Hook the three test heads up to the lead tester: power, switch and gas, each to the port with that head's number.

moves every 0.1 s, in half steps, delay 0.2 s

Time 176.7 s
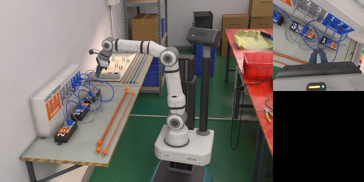C525 R426674689454588514476473593012e540637654

R408538418475530537500
R418566431480526534500
R434596449480524530500
R455616470485518522500
R474624485492510513500
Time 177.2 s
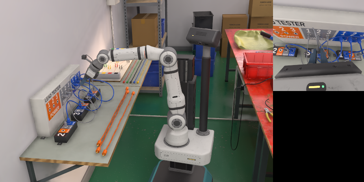C525 R404680667431572512509492599012e537637653

R487608494497502506500
R494582499498500502500
R498550500
R500524500
hold
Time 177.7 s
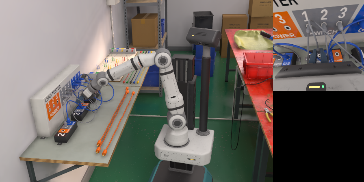C525 R397706663425565513518501598012e529639652

hold
hold
hold
hold
hold
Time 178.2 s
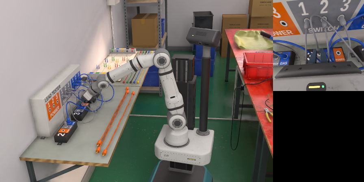C525 R397709663425565513518501598012e528639652

hold
R498510502
R498518502500500502500
R498522502
R500518500
R500516500
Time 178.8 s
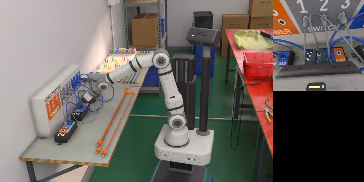C525 R397711664424564513518501598012e527639652

R500514500
R500512500
R500512500500500498500
hold
hold
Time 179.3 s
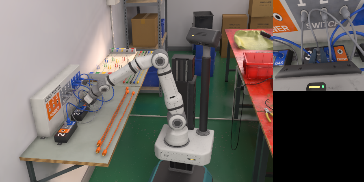C525 R397715664424564513518501598012e526639653

hold
R498516500
R498528500501500496500
R498536500499500494500
R498540500
R498542500499500492500
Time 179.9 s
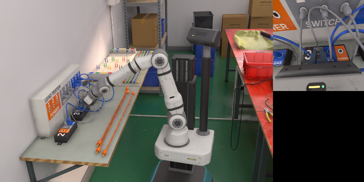C525 R397716664425564513518501598012e525639653

R498544500
hold
R498540500
R498518500499500494500
R498496500500502498500
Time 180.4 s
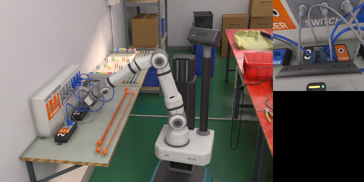C525 R397718664424563513517501598012e524640653

R500492500
R500490500
hold
hold
R500498500500500500500
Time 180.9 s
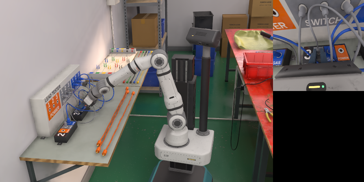C525 R397717664425565514518501598012e525640653

hold
hold
hold
R500500500500500500500
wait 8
R500500500500500500516
hold
hold
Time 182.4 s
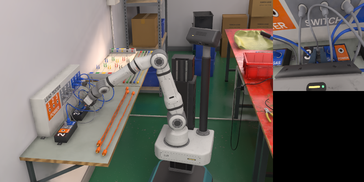C525 R397717664425565514519501598012e524640653

hold
hold
hold
R508490497500500502500
R525472495499498504500
R546446486500496502500
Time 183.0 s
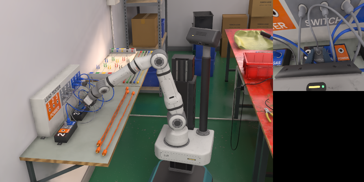C525 R397717664425565514519501598028e524640653

R560422473502492498500
R562406454505482495500
R552396438505470493500
R543400419507458489500
R539414398508450487500
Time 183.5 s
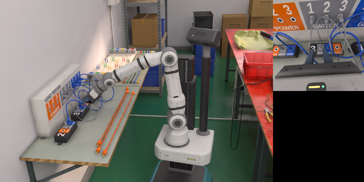C525 R408703658425565510512499599028e541637652

R539438382510444485500
R540464374510440483500
R543486368510436483500
R544502364510434483500
R544512364512434483500
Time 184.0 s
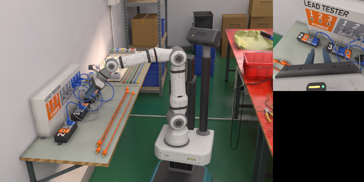C525 R419684632434573484469492595028e550636651

R543518366512434483500
R543524366510436483500
R543532368510438483500
R540548374510442483500
R539568384510448485500
